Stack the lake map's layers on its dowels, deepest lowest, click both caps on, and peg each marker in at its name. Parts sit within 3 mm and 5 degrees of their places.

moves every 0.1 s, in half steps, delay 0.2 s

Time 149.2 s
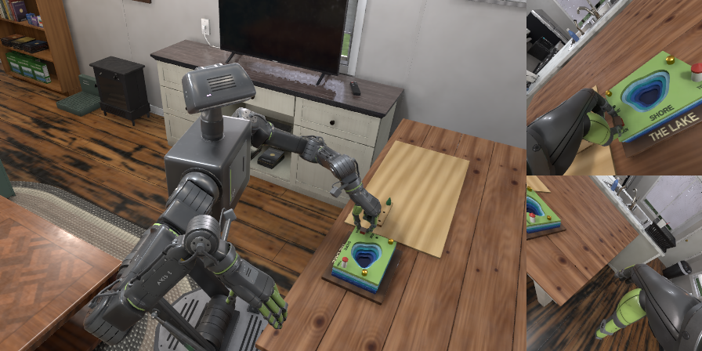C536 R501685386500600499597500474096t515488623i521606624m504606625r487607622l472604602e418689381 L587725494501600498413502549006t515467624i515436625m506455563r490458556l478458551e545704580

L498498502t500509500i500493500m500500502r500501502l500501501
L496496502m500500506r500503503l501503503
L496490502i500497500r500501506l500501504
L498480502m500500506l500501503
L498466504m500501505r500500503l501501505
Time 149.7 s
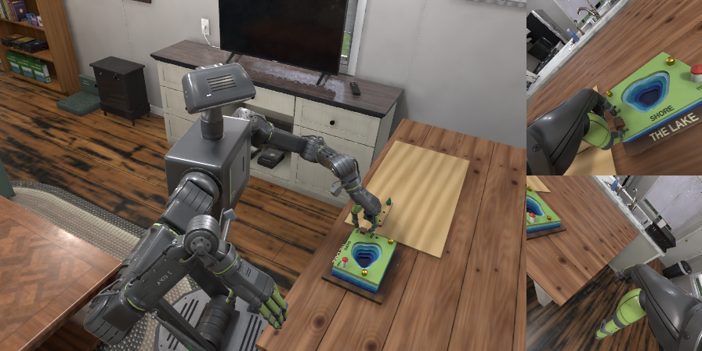C536 R501685386500600499597500474096t515488623i521606624m504606625r487607622l472604602e418689381 L587724494501600498413502549019t515476624i515429625m506455567r490460558l478460553e546703580

L496458502m500500502r500500502
L496464502m500500502r500500502l501501504
L496476502m500500502r500500502
L496490502r500500502
L498496502r500500502
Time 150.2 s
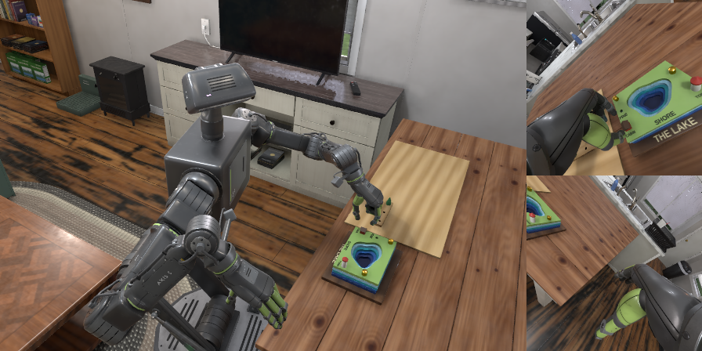C536 R501685386500600499597500474096t515488623i521606624m504606625r487607622l472604602e418689381 L587716494501600498413502549020t515477624i515429625m507456572r490460564l479461559e548700578

hold
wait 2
Lt500501500i500499500m500500501
Lt499508501i501490502m499499510
Lt499520502i504478502m498489533
Lt500529500i504474500m497460547
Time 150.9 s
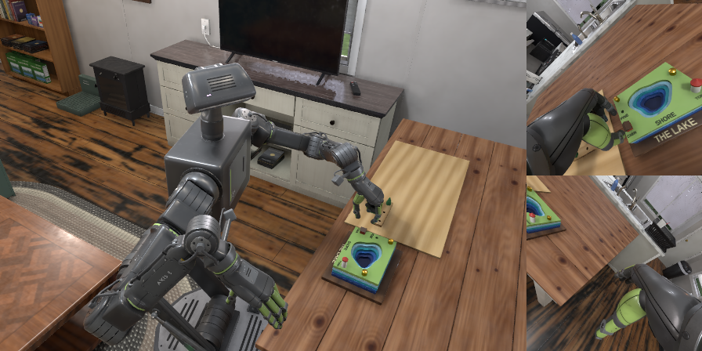C536 R501685386500600499597500474096t515488623i521606624m504606625r487607622l472604602e418689381 L587715494501600498413502549020t515478624i515428625m507456574r490460566l479461560e548699578

Lt501527498i506478498m501439539
Li505486497m502450518
Lt500507498m502473502
Li502497499m501492499
hold
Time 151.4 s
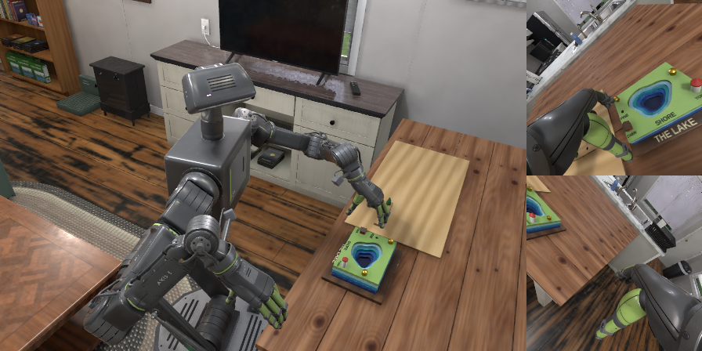C536 R501685386500600499597500474096t515488623i521606624m504606625r487607622l472604602e418689381 L587715494501600498413502549096t516511623i523396625m506398626r490460566l479461560e548699578

hold
L503500512500496500500t500489501i500515501m500512500
L511500525500492500500
L523500543500488500500t500486501i500513500m500512500
L536500556500484500500t500488500i500511500m500512500
L548502574500480502500t500487500i500512500m500512500
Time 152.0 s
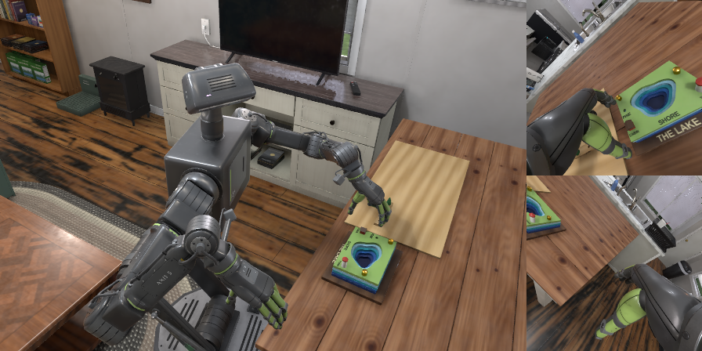C536 R501685386500600499597500474096t515488623i521606624m504606625r487607622l472604602e418689381 L588715496501600498411502546083t515504624i524407626m506403625r490460566l479461560e548699579

L557502589500476502500t500487500i500512500m500512500
L565502602500472500500t500488500i500512500m500512500e495482528
L571502608500468500500t500490500i500512500m500512500
L571504608500468500500t500491500i500505500m500512500
L567514604502470500500t500492500i500505500m500505500
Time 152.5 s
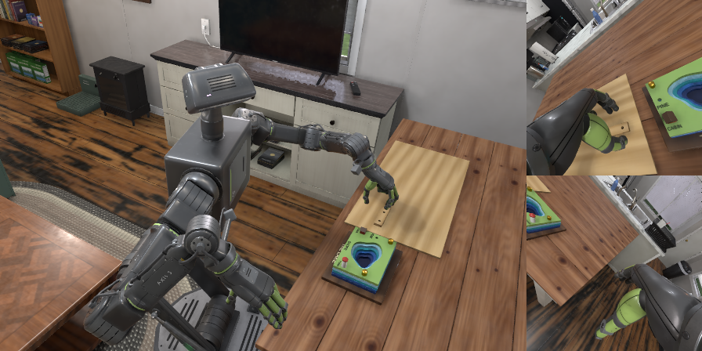C536 R501685386500600499597500474096t515488623i521606624m504606625r487607622l472604602e418689381 L603715517500600498404501528048t515485625i524424625m506421625r490460566l479461560e544696591

L559528589502474500500t500497500m500504500
L543542569500480500500t500497500
L525546545500486498500t501493499i500504499m500505499r500500499l500499499
L510544523t500499500i500501500m500501500r499500500l500499500
L501532508t499500500i500499500
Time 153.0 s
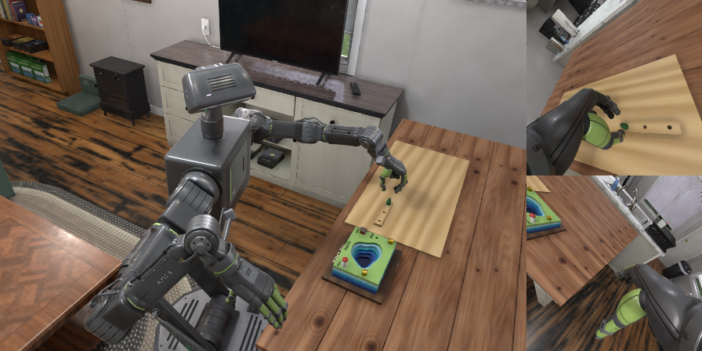C536 R501685386500600499597500474096t515488623i521606624m504606625r487607622l472604602e418689381 L620720541499600499400499503028t515476625i524433626m506432625r490460566l479461560e541695598

L498518504t499502500r500500501
L496510502m500499500
hold
hold
hold
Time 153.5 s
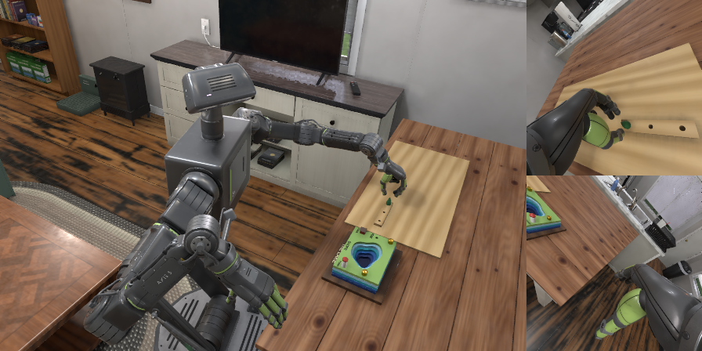C536 R501685386500600499597500474096t515488623i521606624m504606625r487607622l472604602e418689381 L622728544500600499400500500026t515474624i524433625m506433625r490460566l479460560e539697599

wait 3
L498510502
L500518502
L500526502
L498528502
L496528502500498500500
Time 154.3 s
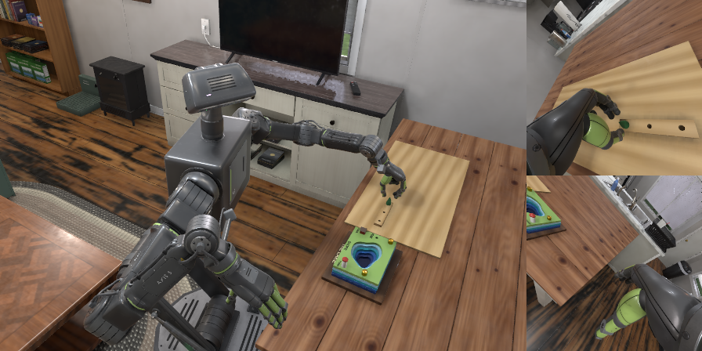C536 R501685386500600499597500474096t515488623i521606624m504606625r487607622l472604602e418689381 L622729544500600499400500500026t515474624i524433625m506433625r490460566l479460560e539698599

L496524502
L496516502
L496508504
L498504504
hold
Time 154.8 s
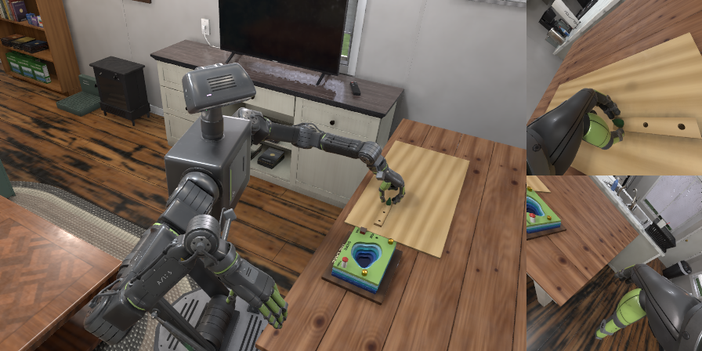C536 R501685386500600499597500474096t515488623i521606624m504606625r487607622l472604602e418689381 L623736544500600500400500499026t515474624i524433625m506433625r490460566l479460560e538700598

hold
hold
Lt500495500i500505500m500505500
hold
L496502502i500505500m500505500
Lt500496500i500505500m500505500
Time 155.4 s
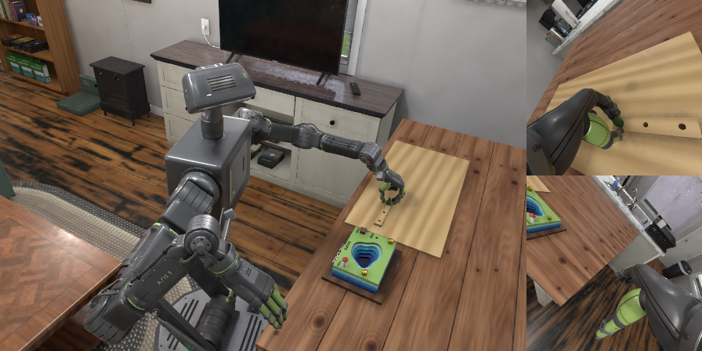C536 R501685386500600499597500474096t515488623i521606624m504606625r487607622l472604602e418689381 L623736544500600500400500499022t515472624i524435625m506435625r490460566l479460560e538700598

Li500505500m500505500
Lt500496500i500505500m500505500
Lt500496500i500506500m500503500
Lt500499500i500501500m500501500
Lt501495498i499502498m500503498r500500499l500500499
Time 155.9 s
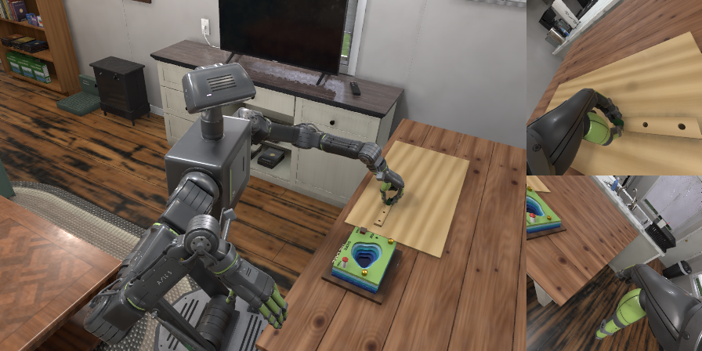C536 R501685386500600499597500474096t515488623i521606624m504606625r487607622l472604602e418689381 L623736544500600499400500499010t515467624i524442626m506442626r490460566l479460560e538701598

Lt501492497i499503498m500505497r500500497l500500497
L496496504t501493498m500504498
L496484504m500505498r500500497
L496466502i499504499r500500497l501499498
L496448502l501499498e529478471
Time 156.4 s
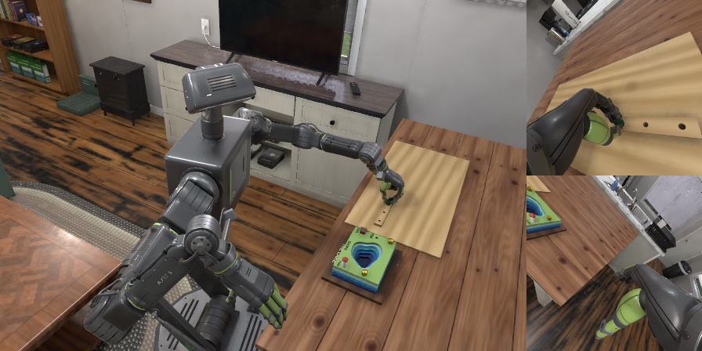C536 R501685386500600499597500474096t515488623i521606624m504606625r487607622l472604602e418689381 L623735544500600500400500499007t515465624i524443625m507442625r490460564l479460557e538700598

L496428500t500494498r500500497l501499498
L496412500r500500497l500500498
L485418474l500500498
L467440432r500499498l500500498
L453466400
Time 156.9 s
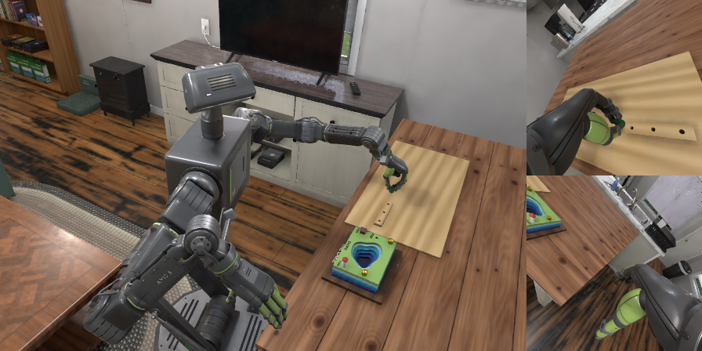C536 R501685386500600499597500474096t515488623i521606624m504606625r487607622l472604602e418689381 L622718543500600500400500499007t515465624i524443625m507443625r490460559l479459554e541694598

L446486389t501493498r500499498l500499498
L444498385t501492498i499504499r500499498e538504406
L446500387498502500500m499505498
L445502391r499499499
L445506393i499505498r499498499
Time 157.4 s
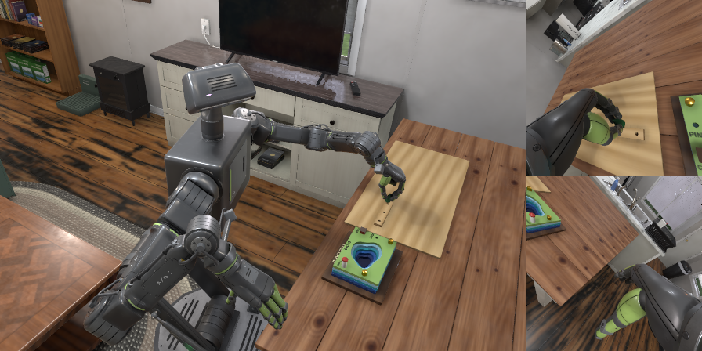C536 R501685386500600499597500474096t515488623i521606624m504606625r487607622l472604602e418689381 L609711515500600499400500499007t515465624i524443625m507443625r490459557l478458551e549693583

L452514404
L460524421
L471534449
L484538478t500495499i500503499m500502499
L494532497r500500501e497506488
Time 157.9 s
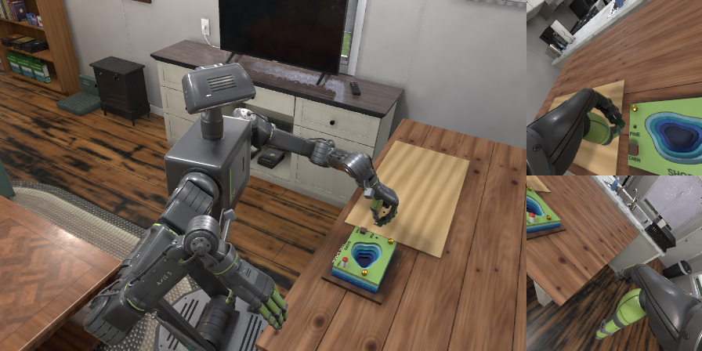C536 R501685385500600499597500474096t515488623i521606624m504606625r487607622l472604602e418689381 L598713491500600499400500500006t515465624i524443625m506444625r490457556l478458551e552696562

L496522504l500500501
L496512504
L496508502
hold
hold
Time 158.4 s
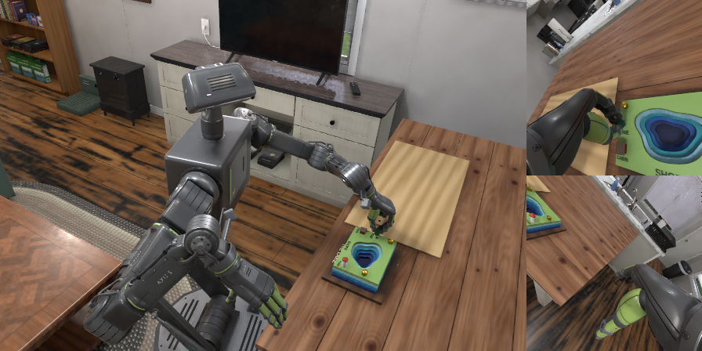C536 R501685386500600499597500474096t515488623i521606624m504606625r487607622l472604602e418689381 L597721488500600499400500500006t515465624i524444625m506443625r490457557l478458552e551699561

hold
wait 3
L498504502504500496500
L498506502509500491500
L498506502511500489500
L496506502509500491500
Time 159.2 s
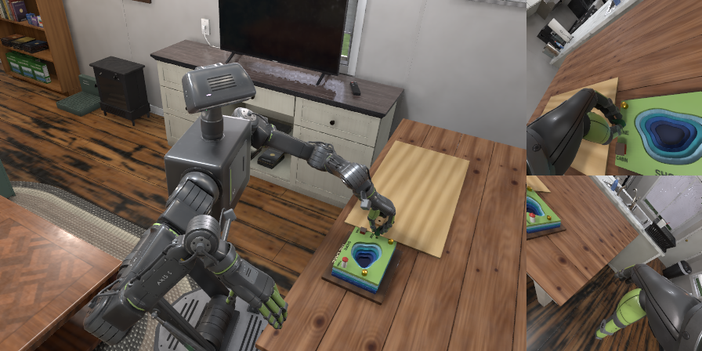C536 R501685386500600499597500474096t515488623i521606624m504606625r487607622l472604602e418689381 L597721488501600499400501500006t515465624i524444625m506443625r490457557l478458552e551699561

L496506502505500494500
L496508502
L498512502
L498514502
L496512502
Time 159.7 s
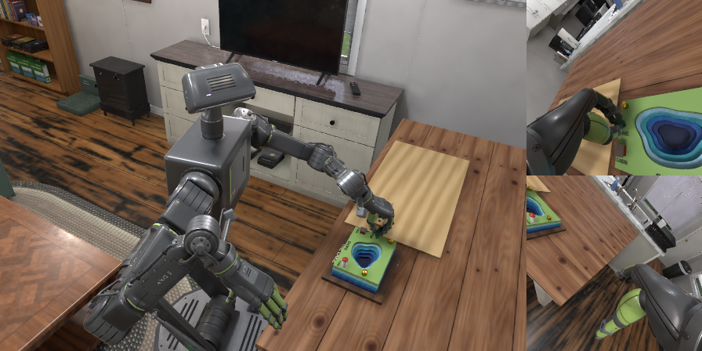C536 R501685386500600499597500474096t515488623i521606624m504606625r487607622l472604602e418689381 L597723488508599506400508500006t515465624i524444625m506443625r490457557l478458552e551700560

L496508504
L498504504
Lt501494498i499503499r500501501
L496502502
hold
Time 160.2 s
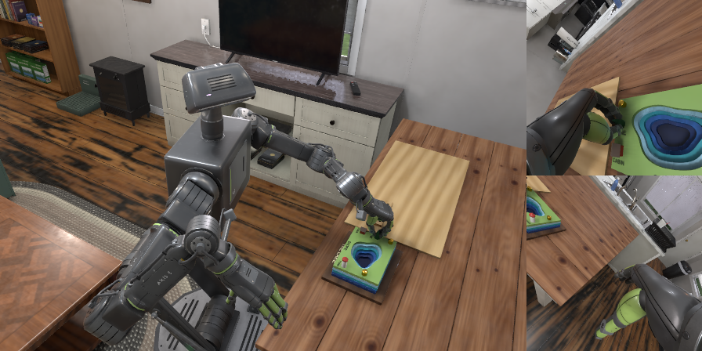C536 R501685386500600499597500474096t515488623i521606624m504606625r487607622l472604602e418689381 L597725488508600506400508500006t515465624i524444625m506443625r490457557l478458552e551701560

L496500502
hold
Lt501497499i499502499m500501499
Lt500501500i500501500m500501500
L498498502t500502500i500498500m500498500
